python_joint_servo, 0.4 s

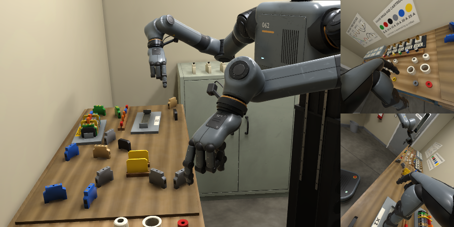R joints -18 57 34 125 100 -94 -47, 377 -395 202, -1 0 -100, 41 91 -1, 71, tips 17 -13 122, 29 105 124, 6 44 75, -13 40 67. L joints 48 84 -62 121 44 -64 80, 581 300 172, 0 0 -100, -95 -30 0, 48, tips 17 -2 124, 27 -90 126, 6 -44 75, -13 -40 66. Torso joints 735. Base. Camera 930 888 546, -39 -86 -33, -90 43 -5
right.servo_j([-0.319, 0.991, 0.592, 2.185, 1.743, -1.642, -0.822])
right.gripper.move(0.071)
right.move_thumb(0.017, -0.013, 0.122)
right.move_index(0.029, 0.105, 0.124)
right.move_middle(0.006, 0.044, 0.075)
right.move_ring(-0.013, 0.040, 0.067)
left.servo_j([0.841, 1.468, -1.086, 2.118, 0.776, -1.121, 1.405])
left.gripper.move(0.048)
left.move_thumb(0.017, -0.002, 0.124)
left.move_index(0.027, -0.090, 0.126)
left.move_middle(0.006, -0.044, 0.075)
left.move_ring(-0.013, -0.040, 0.066)
torso.move(0.735)
base.move(0.000, 0.000, 0.000)

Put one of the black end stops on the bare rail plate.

right.servo_j([-0.497, 0.824, 0.742, 2.195, 1.706, -1.719, -1.010])
right.move_index(0.029, 0.105, 0.123)
right.move_ring(-0.013, 0.040, 0.066)
left.servo_j([0.842, 1.467, -1.086, 2.117, 0.776, -1.122, 1.404])
left.move_thumb(0.016, -0.003, 0.124)
left.move_ring(-0.013, -0.040, 0.067)
base.move(0.000, 0.000, 0.001)
